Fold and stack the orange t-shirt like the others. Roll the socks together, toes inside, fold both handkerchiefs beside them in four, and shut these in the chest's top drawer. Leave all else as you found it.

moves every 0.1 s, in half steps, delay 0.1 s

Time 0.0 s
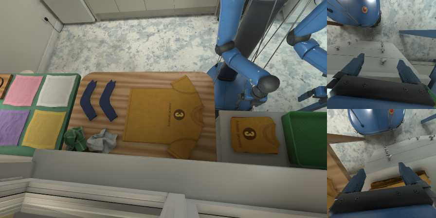C570 R596709326500600500598500481094e567673396 L687720329500600500598500481094e662674404

hold
R500496500 L500496500
R500488500e500488500 L500488500e500488500
R500476500e500476500 L500476500e500474500
R500466500e500464500 L500466500e500464500
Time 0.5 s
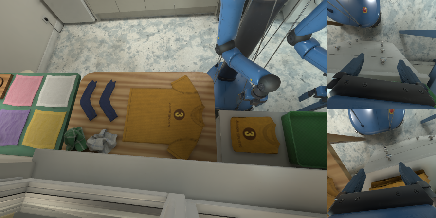C570 R596707326500600500598500481094e567673396 L687718329500600500598500481094e662673404

R500458500e500460500 L500458500e500460500
R500448500e501458497 L500448500e500458500
R500450500e501458497 L500450500e500458500
R500454500e500458500 L500454500e500458500
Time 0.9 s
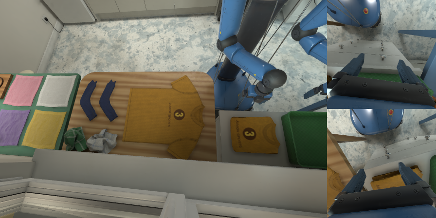C570 R596697326500600500598500481094e567664396 L687708329500600500598500481094e662665404

R501456502e500458500 L500458500e500458500
R501458502e500458500 L500458500e500458500
R500462500e500458500 L499460503e500458500
R500460500e500458500 L499460503e500458500
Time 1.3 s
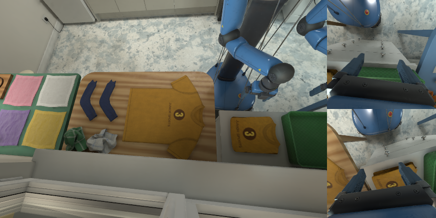C570 R596688326500600500598500481094e567655396 L687698329500600500598500481094e662655404

R500458500e500458500 L500460500e500458500
R500458500e500458500 L500458500e500458500
R500460500e500458500 L500458500e500458500
R500458500e500458500 L500456500e500458500
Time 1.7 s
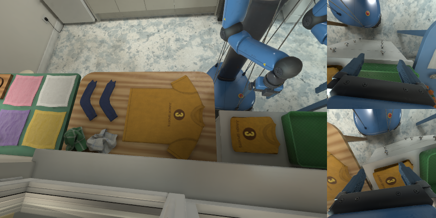C570 R596679326500600500598500481094e567645396 L687689329500600500598500481094e662646404

R498456501e500458500 L500456500e500458500
R500458500e500458500 L500458500e500458500
R500460500e500458500 L500460500e500458500
R500458500e500458500 L500460500e500458500
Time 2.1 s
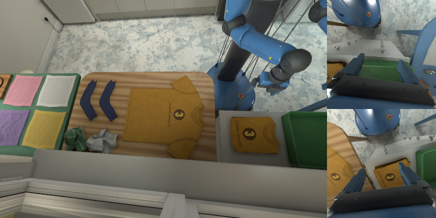C570 R596670326500600500598500481094e567636396 L687680329500600500598500481094e662637404

R500462500e499458503 L500462500e500458500
R500472500e497460504 L500470500e499458503
R501482502e499474503 L500482500e499472503
hold
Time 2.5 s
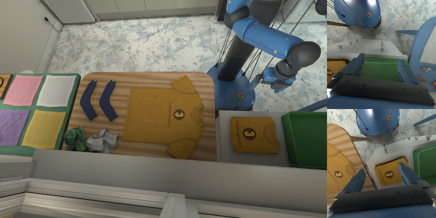C570 R596662326500600500598500481094e567627396 L687673329500600500598500481094e662627404

R500498500
hold
L500498500
hold
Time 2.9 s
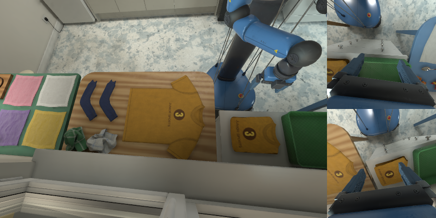C570 R596662326500600500598500481094e567626396 L687672329500600500598500481094e662626404

B499499501
B494493506
B487484515
B480475523
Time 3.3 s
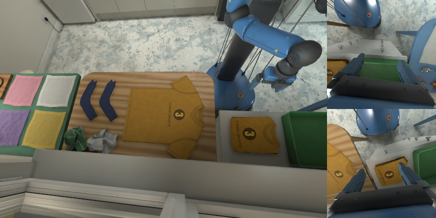C570 R597662327500600500598500482094e566626397 L687673331500600500598500482094e661626405

B476470527
B475469527
B478473524
B485481517
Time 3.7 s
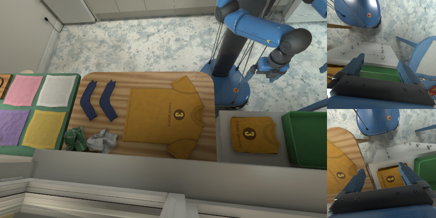C570 R592662339500600500599500490094e558626405 L683672351500600500599500490094e652626420

B494492508
hold
B502500500
B501498500
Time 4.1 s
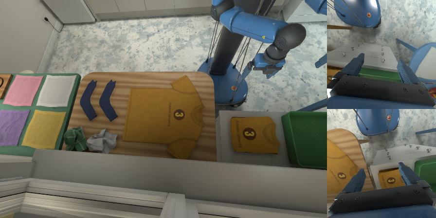C570 R592662341500600500600500492094e554626408 L681672355500600500600500492094e648626427

B500495500
B499493499
B499491500
B499490500
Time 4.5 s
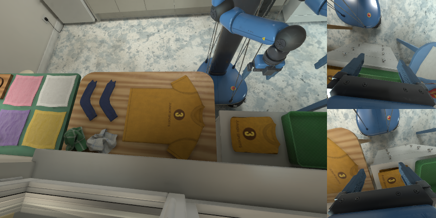C570 R590662341500600500600500492094e553626408 L679672355500600500600500492094e646626426

B500490500
B501490500
B501491500
B500490500
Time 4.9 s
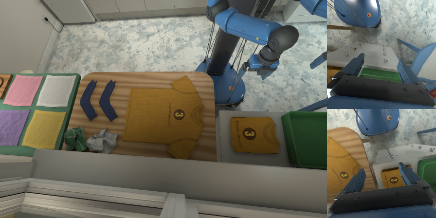C570 R585662341500600500600500492094e548626408 L675673355500600500600500492094e642626427

B500490500
B500491500
B500492499
B500493499
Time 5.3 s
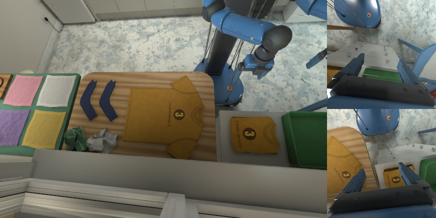C570 R581662342500600500600500492094e544626408 L671672356500600500600500492094e638626427

B500494500
B500496501
B500497500
hold
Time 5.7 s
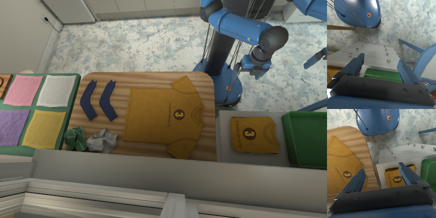C570 R579662342500600500600500492094e541626409 L669672356500600500600500492094e635626427

hold
hold
hold
hold
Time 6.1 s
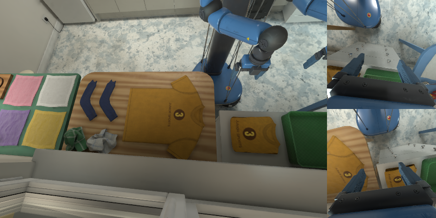C570 R578662342500600500600500492094e541626409 L668672356500600500600500492094e635626427

hold
hold
hold
hold
hold
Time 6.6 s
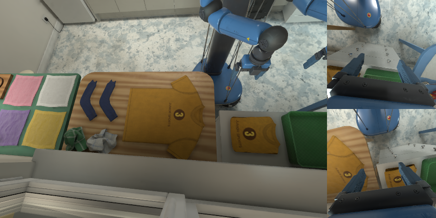C570 R578662342500600500600500492094e541626409 L668672356500600500600500492094e635626427

hold
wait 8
B495497500
B486491500
B476485500
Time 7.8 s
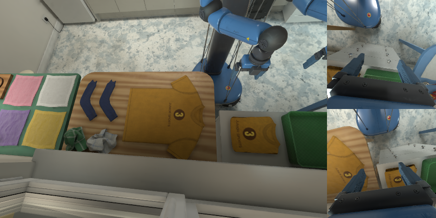C570 R578662343500600500600500492094e541626409 L668673356500600500600500492094e634626428

B471482500
B474484500
B484490500
B495495500
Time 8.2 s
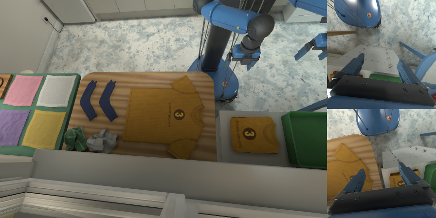C570 R571661356500600500600500492094e535626421 L661672370500600499600500492094e628626439

B502493500
B503486500
B502477501
B500468501
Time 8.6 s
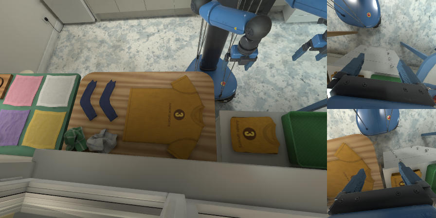C570 R569662354499600501600501492094e531626422 L658673368499600500600501492094e624626441

B499460500
B499454500
B500450501
B500446501
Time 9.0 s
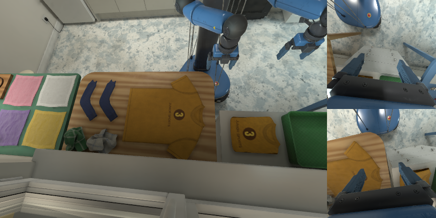C570 R549662358500600500600500492094e515626423 L639672372500600500600500492094e608626442

B501443501
B501441501
B501440501
B500440501
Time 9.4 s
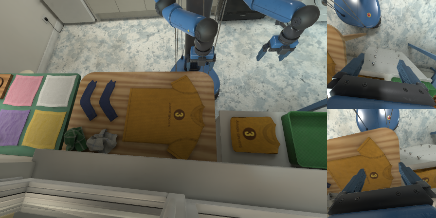C570 R525662358500600500600500493094e490626425 L614673372500600500600500493094e583626444

B500441501
B500444501
B501448501
B501452501
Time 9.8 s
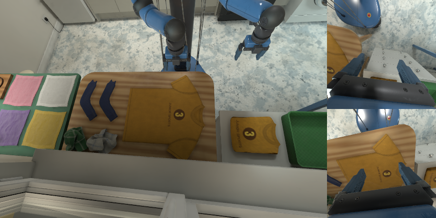C570 R498662361500600500600500493094e464626427 L588672375500600500600500493094e557626446

B501458500
B500464500
B500471500
B500479501
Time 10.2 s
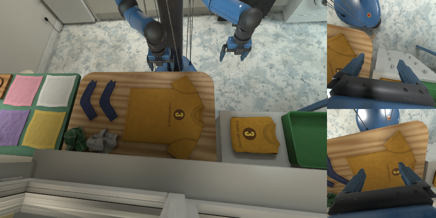C570 R481662361500600500600500493094e445626428 L570672376500600500600500493094e538626447

B500487501
hold
hold
hold
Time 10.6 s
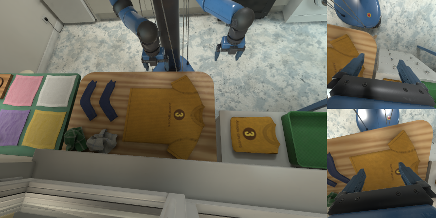C570 R476662362500600500600500493094e438626428 L566672376500600500600500493094e532626448

hold
hold
hold
hold
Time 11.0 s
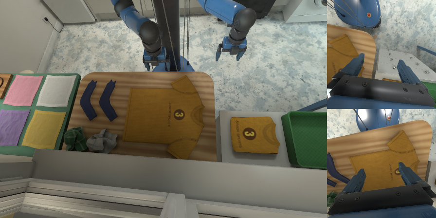C570 R477662362500600500600500493094e439626428 L567672376500600500600500493094e532626447

hold
hold
hold
R497502499500496500500 L498502496500504500500
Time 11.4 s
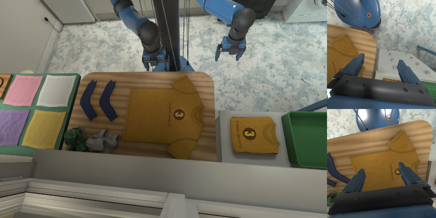C570 R477662362500600500600500493094e439626428 L566672376500600500600500493094e532626447

R489506497500492500496 L493504495500508500496
R479512495500486500500 L486508487500516500500
R470518493500478500491 L483512480500522500491
R463524490500472500500 L480516474500528500500
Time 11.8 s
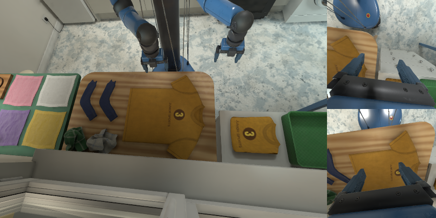C570 R474664361500600500600500502093e438626429 L564674374500600500599500484086e533626447

R460528487500468500493 L476520472500532500496
R458528488500466500500 L476520470500534500500
R458528488500466500496 L476520470500534500495
R456528489498466501500 L476520470498534501500
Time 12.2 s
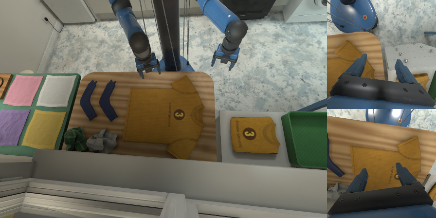C570 R465670358500600500597499526076e435626431 L559678368500600501592500461076e535627444

R456528489498466501495 L476520470498536501496
R458528488500466500500 L476520470500534500500
R457528486500466500496 L476520470500534500495
R457528486500466500500 L476520470498534501500
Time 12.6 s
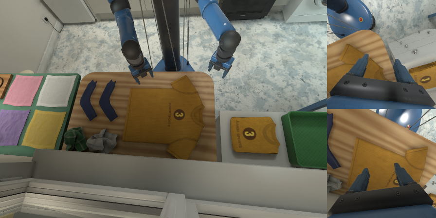C570 R455676356501600500587499550067e434627432 L554683361500600500578500438067e537627440

R458528488499466503495 L476520470498534501495
R458526488499466503500 L476518470500534500500
R456528489500466500496 L474520471500534500496
R455528487500466500500 L476520470500534500500
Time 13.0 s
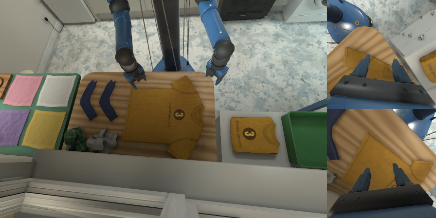C570 R446683353500600500571500571058e433627432 L548687355500600500559500420058e538627435

R457528486500466500495 L476520470500534500495
R457528486498466501500 L475520468500536500500
R458528488498466501496 L476520470500534500496
R458526488500466500500 L476518470499534503500
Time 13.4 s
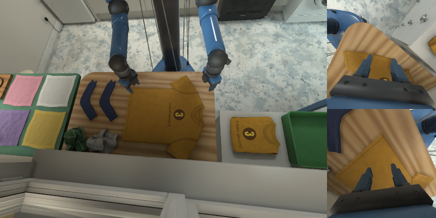C570 R436689350500600500550500587049e431627430 L543692348501600500536500407049e538627428

R458526488500466500495 L476518470499534503495
R458528488500464500500 L474520471500534500500
R459528490500466500497 L476520470500534500497
R462524488498470501500 L479518472500530500500
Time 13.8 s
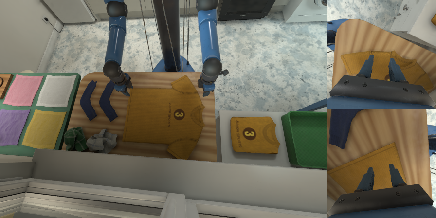C570 R427695347501600500525499597041e430626427 L537697341500600500510500401041e538626421

R468520490499476503500 L483514480498524501500
R478514496501482502500 L488508486498518501500
R487506497500490500500 L494506492500512500500
R495502498 L496502497
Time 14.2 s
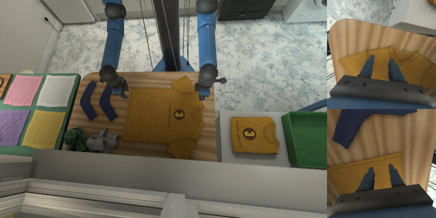C570 R420700346500600501509499600041e429625424 L534700337500600500493500400041e537625416

R500500500498498501500
L500498500
R500500500500500500500
hold
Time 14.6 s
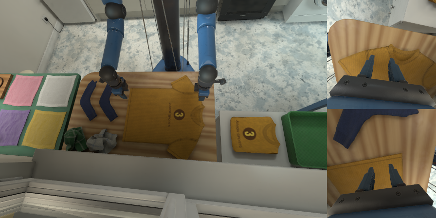C570 R420700346500600500507500600041e429625424 L533700337500600500492500400041e537625415

R500498500
L500502500
R500504500 L500506500
R500512500 L500510500
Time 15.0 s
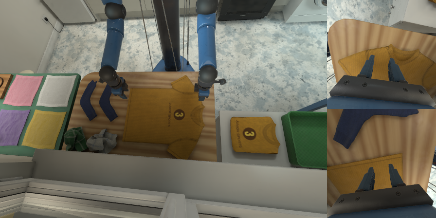C570 R420700345500600500508500600041e428625423 L533700337500600500492500400041e537625415

R502520499 L498520501
R504530500 L498530501
R504540500 L496540502
R504546500 L496546500
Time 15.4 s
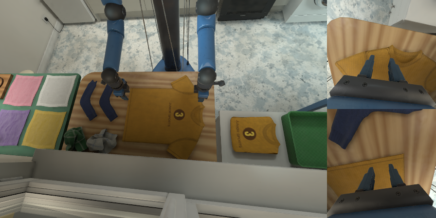C570 R421705345500600500508500600041e428625422 L533705337500600500492500400041e537625414

R504548500 L496548500
R504548500 L496546500
R503544501 L496544502
R502538499 L497538499
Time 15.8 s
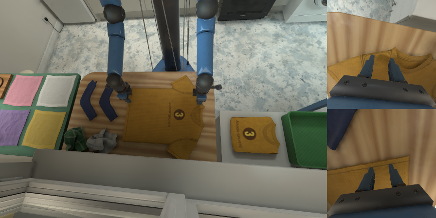C570 R421716345500600500508500600041e428624418 L532716337500600501492500400041e537624409

R502526499 L498526501
R500516500 L500516500
R500510500 L501510502
R501508502500500500497 L500508500500500500497
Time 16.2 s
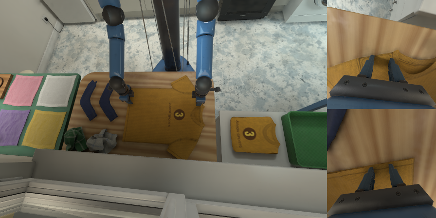C570 R422721345500600500508500600041e428623414 L532722337500600500492500400041e536623406

R501506502 L501508502500500500496
R500508500 L501508502500500500509
R500508500502500499496
hold
